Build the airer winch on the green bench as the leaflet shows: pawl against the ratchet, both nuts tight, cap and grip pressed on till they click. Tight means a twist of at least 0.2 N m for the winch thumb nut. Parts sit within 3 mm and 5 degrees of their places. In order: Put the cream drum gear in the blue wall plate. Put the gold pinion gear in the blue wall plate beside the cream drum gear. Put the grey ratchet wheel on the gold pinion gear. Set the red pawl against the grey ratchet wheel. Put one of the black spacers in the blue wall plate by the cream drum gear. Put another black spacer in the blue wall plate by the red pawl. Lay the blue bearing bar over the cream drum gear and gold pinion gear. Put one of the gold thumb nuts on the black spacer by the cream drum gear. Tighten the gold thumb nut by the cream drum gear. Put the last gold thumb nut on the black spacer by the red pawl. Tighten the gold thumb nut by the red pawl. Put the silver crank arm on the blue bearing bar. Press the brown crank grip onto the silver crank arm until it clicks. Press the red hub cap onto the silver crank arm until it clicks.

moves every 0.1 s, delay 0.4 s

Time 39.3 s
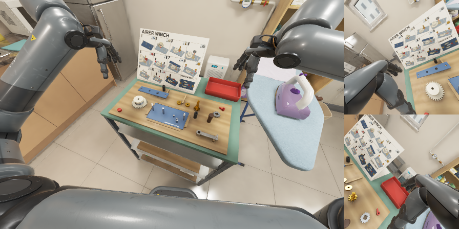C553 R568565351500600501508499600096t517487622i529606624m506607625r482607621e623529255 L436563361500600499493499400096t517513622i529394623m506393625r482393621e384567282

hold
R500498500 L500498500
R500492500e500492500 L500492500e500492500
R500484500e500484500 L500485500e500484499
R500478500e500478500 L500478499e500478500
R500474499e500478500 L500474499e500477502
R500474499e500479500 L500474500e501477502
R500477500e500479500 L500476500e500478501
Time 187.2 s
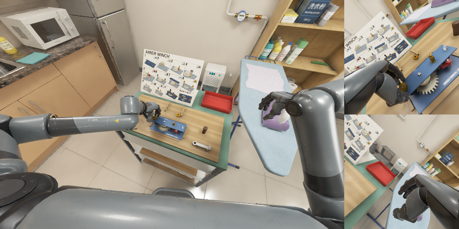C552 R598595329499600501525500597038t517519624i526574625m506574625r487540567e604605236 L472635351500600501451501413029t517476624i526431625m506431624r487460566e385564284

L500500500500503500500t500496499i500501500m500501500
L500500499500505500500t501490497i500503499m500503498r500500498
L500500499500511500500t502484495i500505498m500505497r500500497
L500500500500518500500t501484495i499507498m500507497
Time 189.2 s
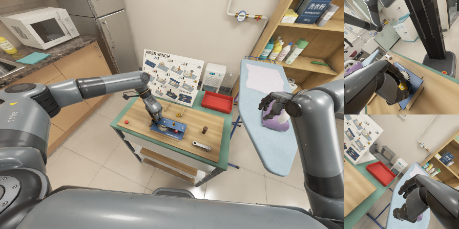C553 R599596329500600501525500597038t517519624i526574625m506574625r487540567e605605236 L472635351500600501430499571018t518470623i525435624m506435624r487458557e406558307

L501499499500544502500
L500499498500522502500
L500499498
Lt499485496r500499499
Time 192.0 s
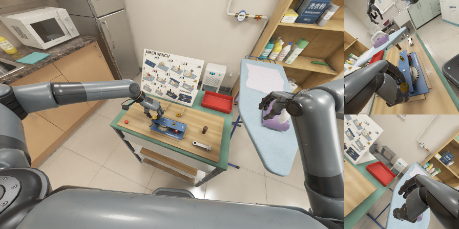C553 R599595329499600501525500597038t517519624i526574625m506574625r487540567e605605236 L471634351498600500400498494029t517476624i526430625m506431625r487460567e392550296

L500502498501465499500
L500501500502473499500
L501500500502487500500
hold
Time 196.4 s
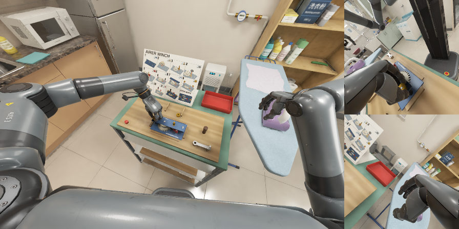C552 R599595329500600501525500597038t517519624i526574625m506574625r487540567e605605236 L472634351500600501420500560017t518471624i525438625m506436625r486457556e403557305

L503500500500526501500t497480493i500506498m500508496
L503500499500511501500t499477493i500508498m500508497
Lt503477493i500509498
Lt504477493
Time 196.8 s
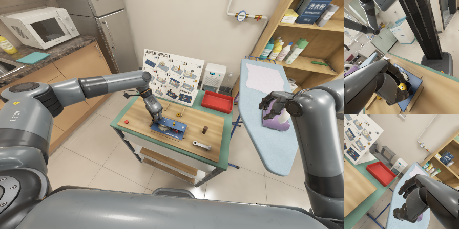C552 R599595329500600501525499597038t517519624i526574625m506574625r487540567e605605236 L472634351500600501433500574019t515472624i525437624m506436624r486457556e406558306

L501501498500504500500t504479493m500505498
L500501498500522500500t505480494e516499508
L500501497500539501500t504481494m500504498
L500501497500530501500i500508497
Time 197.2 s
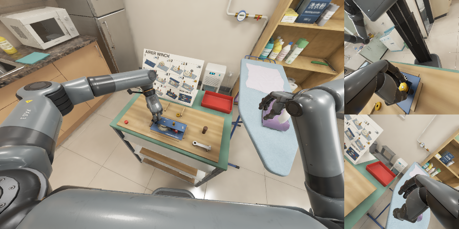C553 R599595329499600501525500597038t517519624i526574625m506574625r487540567e605605236 L473634351500600500446500584018t512471623i525436624m506438624r486457556e410559309

L500501498500512501500t500482495i500508498m500503499
Lt499480494i499509497m500503499
Lt500477493i499511497m500504499
L499501497500504501500
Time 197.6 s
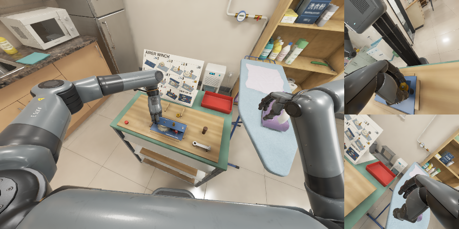C553 R598596329500600501525500597038t517519624i526574625m506574625r487540567e605605236 L473635351500600500478500598018t516472624i525436625m506439623r486457556e416560312

L499501497500523501500
L498501497500539501500t502479493e517498506
L497501498500530501500
Lt501485496i500508498m500497501
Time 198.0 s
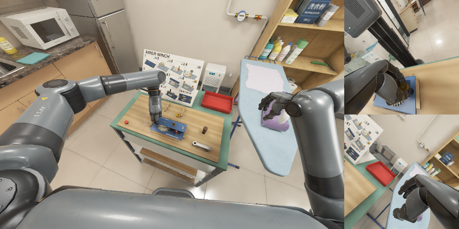C553 R599596329499600501525500597038t517519624i526574625m506574625r487540567e605605236 L473635351500600500483500599018t516472624i525435625m506439624r486457556e419560313

L495501499501503501500t504487497
L494501499m500500499
R498499500 Lt504486496
L495501500t503489497i500506498m500502499
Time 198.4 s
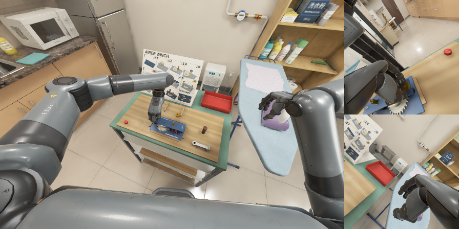C553 R598596329499600500525500597038t517519624i526574625m506574625r487540567e604605236 L473635350501600500520500598015t513470623i525435625m506442623r486457556e423560315

R500499499 L496500501t501496500i500502500m500499501
L496500501500499501500t501500500i500499500m500498501
L496500501500497501500t501501500i500498500m500497501
L497500501500494500500t501501500i500498500m500497501
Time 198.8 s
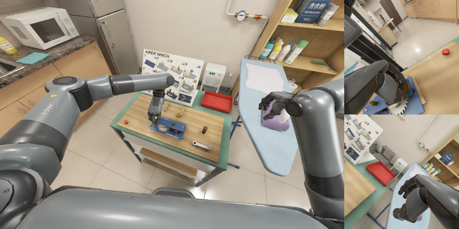C553 R598595329499600501525500597038t517519624i526574625m506574625r487540567e605605236 L473635350501600501523499597017t513471623i525435625m506441622r486457556e424559315

L498499501501486500500t501501500i500497500m500497500
L498498501501477501500t502503500i500496500m500494500r500501502
L498497500500467500500t504503500i500497500r500501505e482497494
R499500500 L499497500500459499500m500496501r500501505
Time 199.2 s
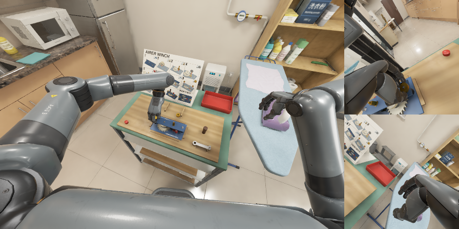C552 R599595329499600501525500597038t517519624i526574625m506574625r487540567e605605236 L473634350500600500521500598021t512474624i525434625m506438624r486457556e424560315

R500500499 L500498500500455499500t502500500r500501505
R500500499 L500499500500454499500t501499500r500501505e467495484
R499500500 L499500499500454499500m500499500r500501504
L499500499500455499500r500501503
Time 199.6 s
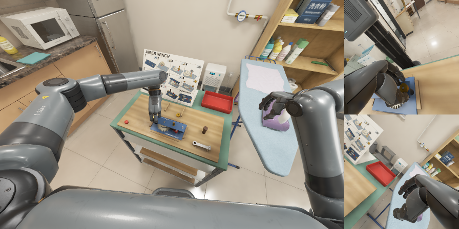C553 R599595329499600501525500597038t517519624i526574625m506574625r487540567e605605236 L472634351500600501490499599028t514476624i526430625m506433624r487458558e419559314

L499502499500455499500r500501502
L499503500501454499500e470488476
L499503500501454499500
L500503499500458499500
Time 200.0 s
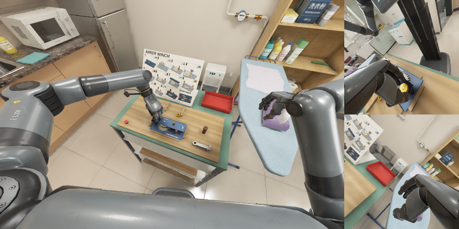C553 R598595329499600501525500597038t517519624i526574625m506574625r487540567e605605236 L472633351499600500424499565029t516476624i526430625m506431625r487459565e406557307

L501502498500474499500
hold
hold
hold
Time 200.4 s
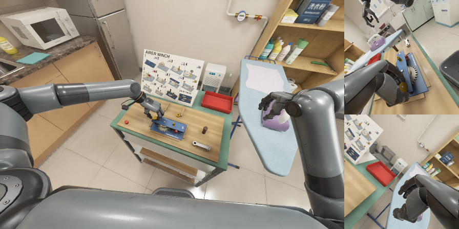C552 R598596329499600501525500597038t517519624i526574625m506574625r487540567e605605236 L472635351499600500400499504029t516476624i526430625m506430625r487460567e393553297

L500500500t500496500i500503500m500503500
Lt500494500i500505500m500505500
L500500500501500500500m500505500
Lt501500500i499505500m500505500
